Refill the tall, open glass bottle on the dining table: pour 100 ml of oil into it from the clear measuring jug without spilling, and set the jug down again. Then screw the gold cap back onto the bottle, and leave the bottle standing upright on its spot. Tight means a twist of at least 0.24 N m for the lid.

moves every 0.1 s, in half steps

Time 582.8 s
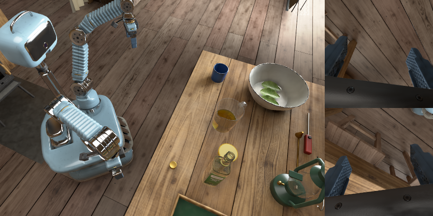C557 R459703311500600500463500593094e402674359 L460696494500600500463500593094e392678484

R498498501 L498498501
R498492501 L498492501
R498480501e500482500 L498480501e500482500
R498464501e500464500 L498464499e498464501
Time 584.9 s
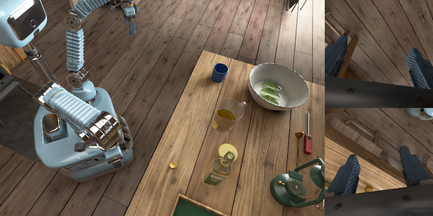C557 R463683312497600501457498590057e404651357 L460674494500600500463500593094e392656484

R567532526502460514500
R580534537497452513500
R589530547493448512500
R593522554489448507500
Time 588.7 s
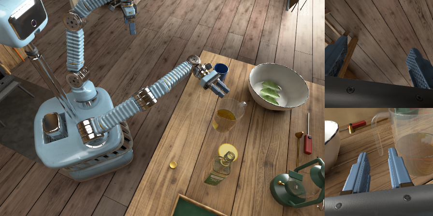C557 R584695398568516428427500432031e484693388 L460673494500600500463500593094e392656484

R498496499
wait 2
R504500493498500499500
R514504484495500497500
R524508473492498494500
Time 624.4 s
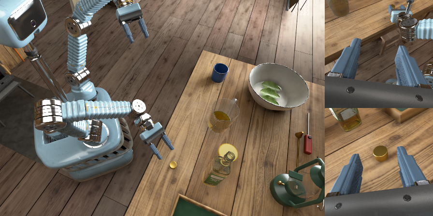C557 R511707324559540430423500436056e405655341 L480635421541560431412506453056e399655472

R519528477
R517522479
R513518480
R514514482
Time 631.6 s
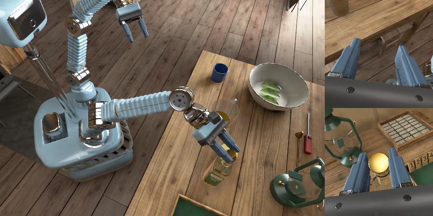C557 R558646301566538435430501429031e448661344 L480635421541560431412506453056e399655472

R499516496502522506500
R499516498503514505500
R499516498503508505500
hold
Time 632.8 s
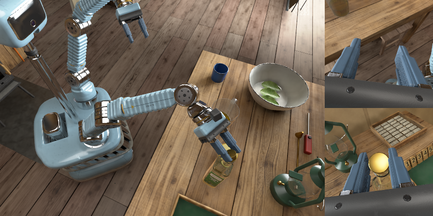C557 R558646301560538430424501435031e453663346 L480635421541560431412506453056e399655472

hold
hold
hold
hold
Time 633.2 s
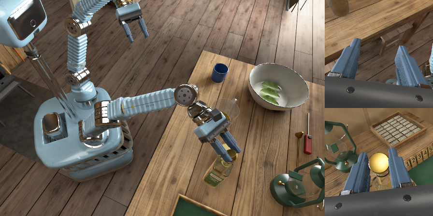C557 R558646301560538430424501435031e453663346 L480635421541560431412506453056e399655472

hold
hold
hold
hold
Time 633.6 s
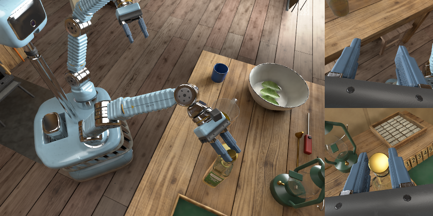C557 R558646301560538430424501435031e453663346 L480635421541560431412506453056e399655472

hold
hold
hold
hold
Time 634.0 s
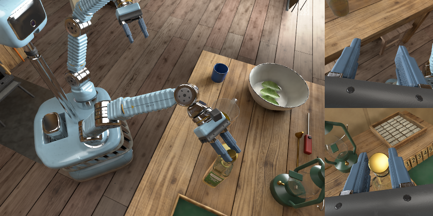C557 R558646301560538430424501435031e453663346 L480635421541560431412506453056e399655472

hold
hold
hold
R498506501
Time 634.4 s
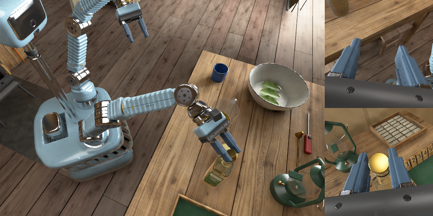C557 R558646301560538430424501435031e453663346 L480635421541560431412506453056e399655472

R494498502
R491490506
R487482512
R483476515
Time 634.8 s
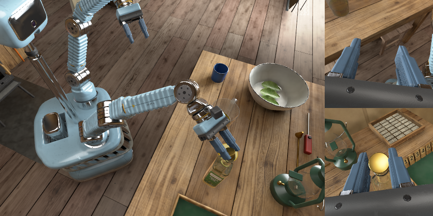C557 R556644302559540430423499436031e455664347 L481635420541560431412506453056e400655471

R480476520
R475484529
R467490540
R459500548502500501500
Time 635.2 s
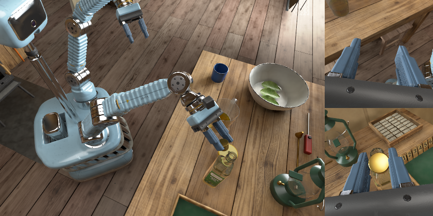C557 R551642309559540430423500436031e450661348 L480635421541560431412506453056e399655472

R459514556505498503500
R463544565508498508500
R469572570512496513500
R472586574515494517500
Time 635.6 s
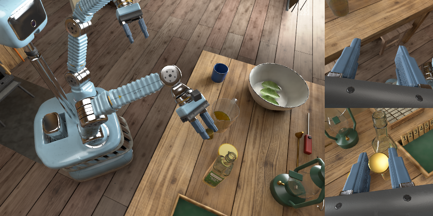C557 R544653323558548434425499434031e439657345 L480635421541560431412506453056e400655471

R472590574517494516500
R472588576517494516500
R470588576517494516500
R470590576517494516500
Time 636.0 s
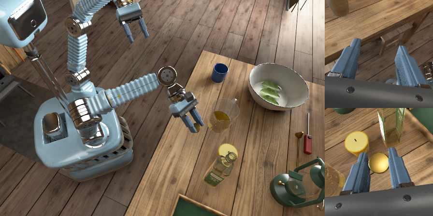C557 R538673339554561443428498430031e434656344 L480635421541560431412506453056e400655471

R470588576517494516500
R470588576517494516500
R470588576517494516500
R470588576517492516500
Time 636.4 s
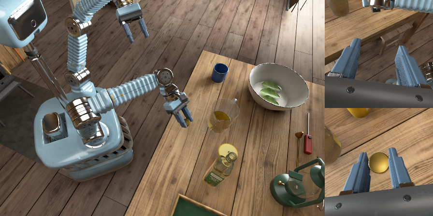C557 R532692355549573453432498427031e433656344 L480635421541560431412506453056e399655472

R472586576516492514500
R473578569514494513500
R476568560512494513500
R481548544511496510500
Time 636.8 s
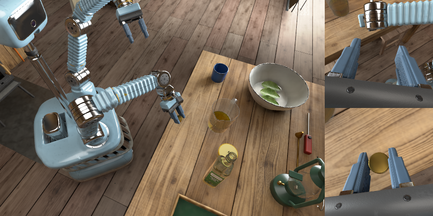C557 R527709368543582462435499424031e435656345 L480635421541560431412506453056e399655472

R487530530507498504500
R493514514
hold
R498496501
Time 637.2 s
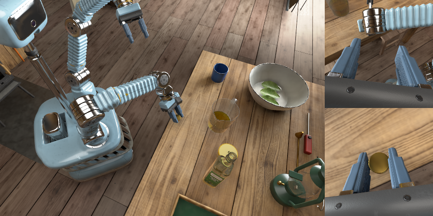C557 R526712371543583464436500423031e436656346 L480635421541560431412506453056e399655472

R498494501500500500500
R498496501
hold
hold
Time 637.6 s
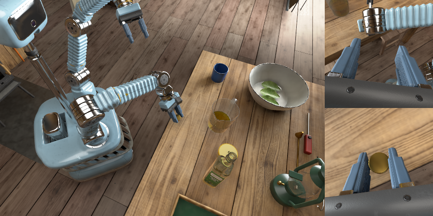C557 R526712371542583464436500423031e436656346 L480635421541560431412506453056e399655472

hold
hold
hold
hold
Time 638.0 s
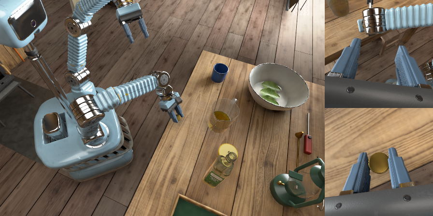C557 R526712371542583464436500423031e436656346 L480635421541560431412506453056e399655472

hold
hold
R498508501
R498520501
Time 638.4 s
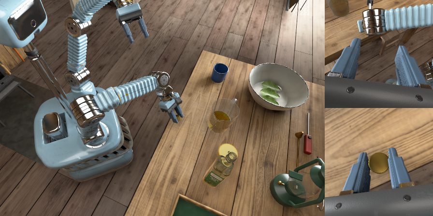C557 R526714371543583464436500423031e436656346 L480635421541560431412506453056e399655472

R498526499
R498522501
R498512501
hold
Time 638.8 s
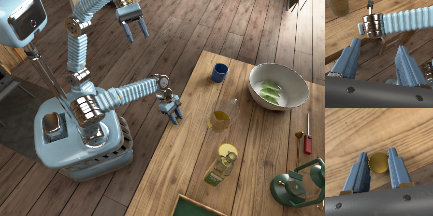C557 R526717371543583464436500423031e436656346 L480635421541560431412506453056e399655472

hold
R498498501501500502540
R498496501501500502540
R498494501501500502540
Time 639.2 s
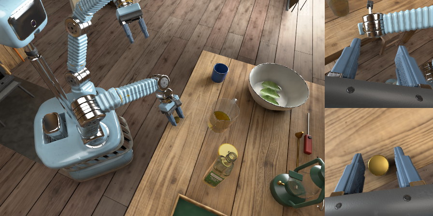C557 R526717371542583464436499423055e437656346 L481635421541560431412506453056e399655472

R496492501500500500540
R493482504500500500532
R488468509
R481454515
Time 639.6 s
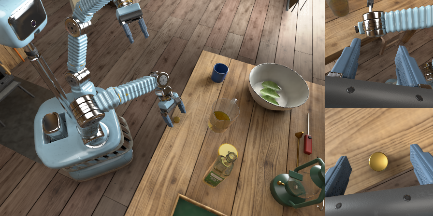C557 R524713372542583464436499423094e436656346 L480635421541560431412506453056e399655472

R480444509499500498500
R493440481494498491500
R509442448487498483500 L499500498
R521440422484496477500 L506508490502500499500
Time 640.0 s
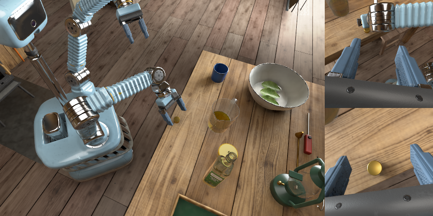C557 R524701366549577460437500422094e431656344 L481636420541560431412506453056e399655472

R526438409481496474500 L514522482502498501500
R528436402478496473500 L525540471505496505500
R527436404478496473500 L535556460506494507500
R526436402480496472500 L545570449506494509500
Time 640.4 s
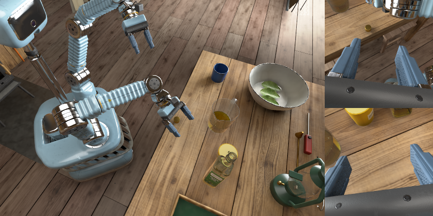C557 R531688346564560452439501420094e423656338 L487646413540564434413505451056e401655469

R527434404480496472500 L547576444508492508500
R527434404478498473500 L550578446508492508500
R523434407478498473500 L550578446508492506500
R521440416481496474500 L550580446508492508500
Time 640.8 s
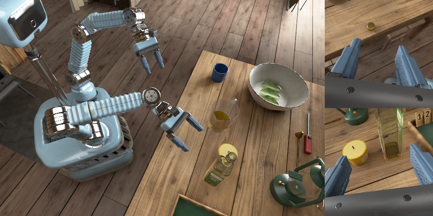C557 R536675325575539446441500419094e416656335 L499663401540570441416502446056e408657463

R518448427484496477500 L547576444508492508500
R513460447487498483500 L551578443506490507500
R506474469491500490500 L549576444508490506500
R503484487497500495500 L547576444508492506500
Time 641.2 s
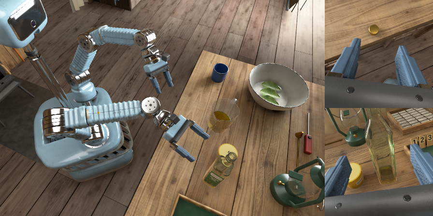C557 R539669315579527444442500418094e414657334 L510681388539576448419501441056e417662453

L549576444508492506500
R498496501499500498500 L545568451506492507500
R496496501 L538560457505494505500
L527542470505496503500
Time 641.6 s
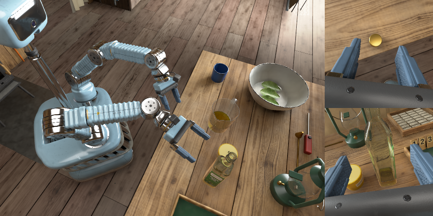C557 R539668315579526445443500418094e414657334 L519695378537580454422500437056e428672441

L516526481502496501500
L506510490
hold
L498496501500500500500
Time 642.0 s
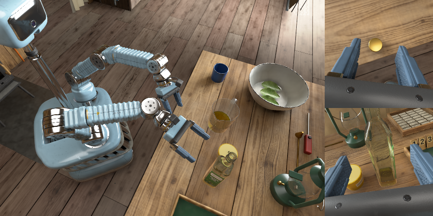C557 R539668315579526445443500418094e414657334 L521698376537581455423500436056e431675437

hold
hold
R509502494500498500500 L498512501
R521510484 L500530500
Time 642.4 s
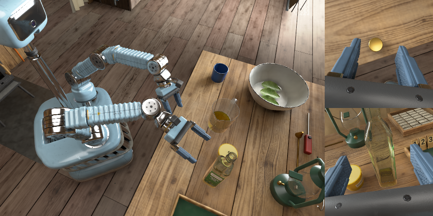C557 R541669314579526445443500418094e414657334 L521700376537581455423500436056e431675438

R533516475500496500500 L504546499
R538516471500494500500 L503550497
R540516471 L505542495
R540514471499498498500 L505534495
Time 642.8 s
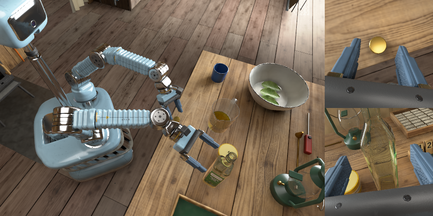C557 R550674308581527447445500416094e421657336 L522710375537581455423500436056e430674439

R539512475499498498500 L506528492
R539510475 L508524490
R539510473 L508522490
R537510474 L508520490
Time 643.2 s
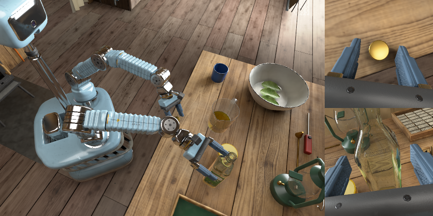C557 R559677302581526448446500416094e429657337 L524716373537581455423500436056e432676437

R530506480
R523502486
R511498493
L498498501
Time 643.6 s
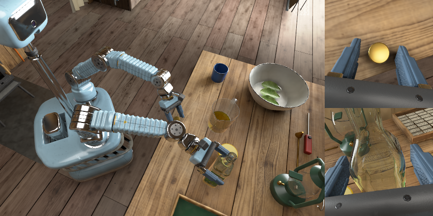C557 R563678299581526448446500416094e435658339 L525717372537581455423500436056e433677437

R498496501
hold
hold
R496494501
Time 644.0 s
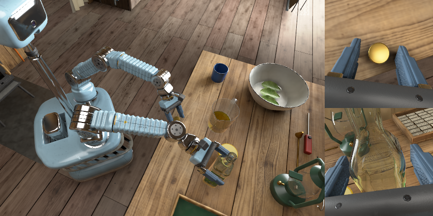C557 R563678299581526448446500416094e436658339 L525717372537581455423500436056e433677437

R496494501500500500460 L496496501500500500460
R496496501500500500460 L496496501500500500460
R498496501500500500460 L498496501500500500460
R498496501500500500460 L499496502500500500462
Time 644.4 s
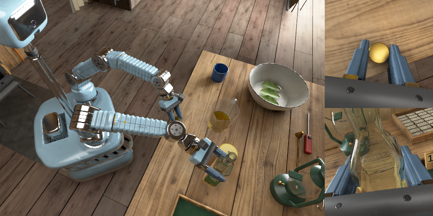C557 R563678299581526448446500416066e435658339 L525717372537581455423500436032e433677437

R498496501500500500460
R497496503498500501490
R497496503498500501490
R498496501500500500490
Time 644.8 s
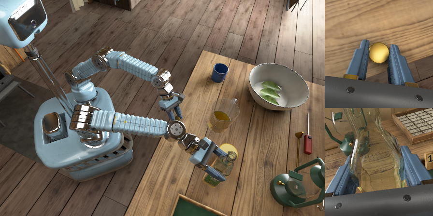C557 R563678299581526448446500416066e435658339 L525717372537581455423500436032e433677437

hold
hold
hold
hold
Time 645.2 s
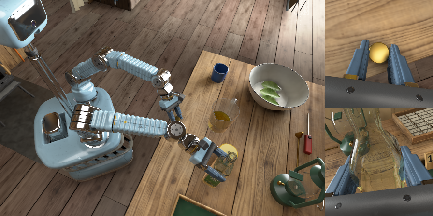C557 R563678299581526448446500416066e435658339 L525717372537581455423500436032e433677437

R496488501 L498488501
R496476501 L498472501
R494460508498498501500 L495454503499500498500
R492450517496494501500 L489440507497500497500
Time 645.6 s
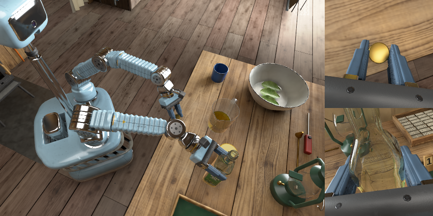C557 R563674300581527449447499415066e435658339 L525711372538581455423500436032e433677436

R487448537490488503500 L478428520490498492500
R482456558485482504500 L462424537480498489500
R475466577481476505500 L448418553473496484500
R470472584479474508500 L441418559471496483500
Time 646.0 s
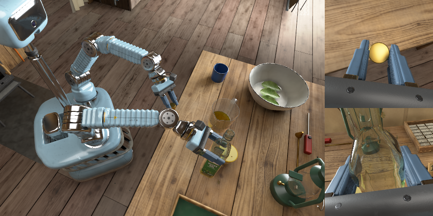C557 R559666312587525458460487409066e429657338 L517695381546569444424497435032e421665448

R467474585477472508500 L438416562471496483500
R463476588477472506500 L438416562471498483500
R459480589476472504500 L440414561469498483500
R457484590476472502500 L440414561469498483500
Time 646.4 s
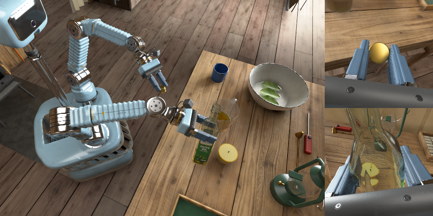C557 R551663331593522471479469407066e419656335 L504678394555548432425492434032e403655468

R453488589476472502500 L438414562469498483500
R449488588475472500500 L438414564469498483500
R446492586475472500500 L440414561469500483500
R444494587475472498500 L438412562469500483500
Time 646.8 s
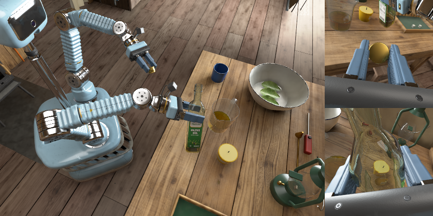C557 R541662349597519487498452412066e409658332 L491660407561524424425486436032e384654481

R440496586475474498500 L442416561471500485500
R437500585476474496500 L448426553474500486500
R434504581476472494500 L460442544479500489500
R433504577476472494500 L473460530485500491500
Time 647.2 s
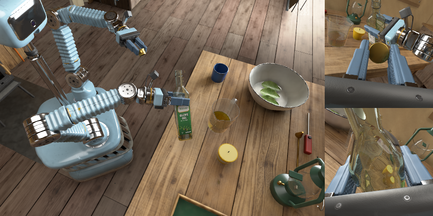C557 R527662367599515503512437423066e400660329 L481646417562506422424482438032e370655485

R431506576476472494500 L484476519490500494500
R430508572475472492500
R431510568477474490500
R435510560479476489500 L498496499
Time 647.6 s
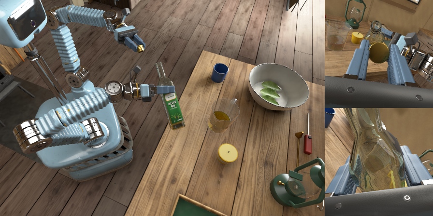C557 R513665382597511520521425438066e391664325 L480645419562502422423482439032e368655486

R444502554483480492500
R458486544491488496500
R472478536495494497500
R482478527
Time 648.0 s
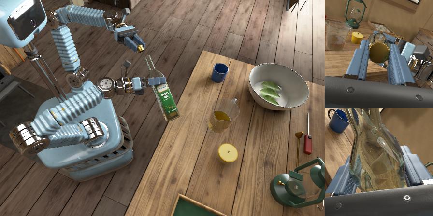C557 R505663391596509527524420444066e388666323 L480644419562502422423482439032e368655486

R488484516
R493490506
hold
hold
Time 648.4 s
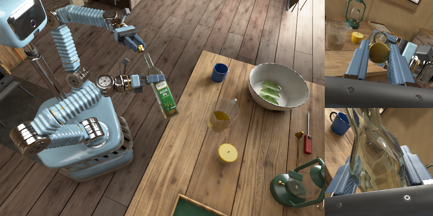C557 R504662392596509527524420444066e389666323 L480644419562502422423482439032e368655486

hold
hold
R498494499498500499500
R499494498 L498498501
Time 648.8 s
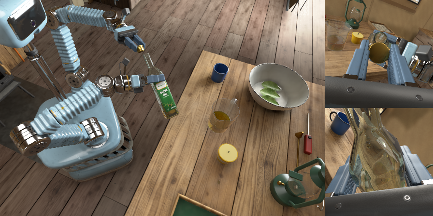C557 R504662392596509527524420444066e389666323 L480644419562502422423482439032e368655486

hold
hold
hold
L504490493
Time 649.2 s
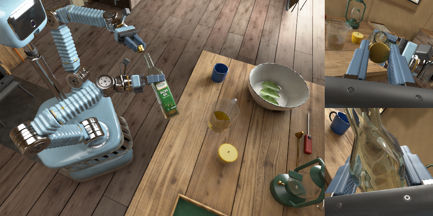C557 R504662392596509527524420445066e389666323 L481644419562502422423482439032e368655486

L510484485
L513482480
L513482480500500500500
L511482480
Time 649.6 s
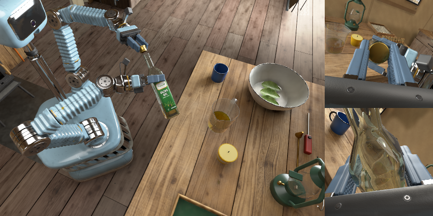C557 R505662392596509527524420445066e389666323 L484641415562503422423482439032e372654485

L510486483
L507494486
L505502488
L504504491
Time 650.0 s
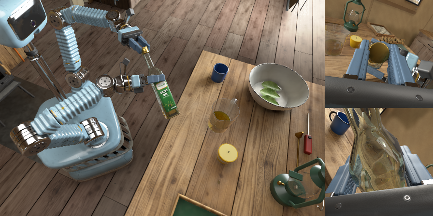C557 R505662392596509527524420445066e389666323 L486641412562503422423482439032e375654484

L502504493
L500504494
L500504494
L501500496
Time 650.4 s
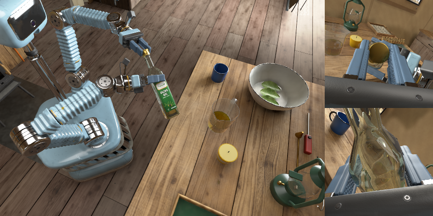C557 R505662392596509527524420445066e389666323 L487642410562503422423482439032e376654484

hold
hold
hold
L499500496
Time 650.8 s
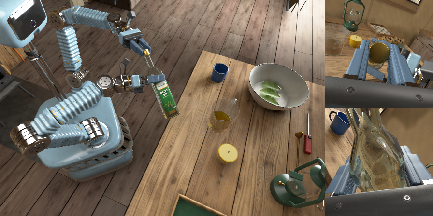C557 R505662392596509527524420445066e389666323 L487642410562502422423482439032e377654484

L500504494
L502506491
L502504491
L500500494504506493500
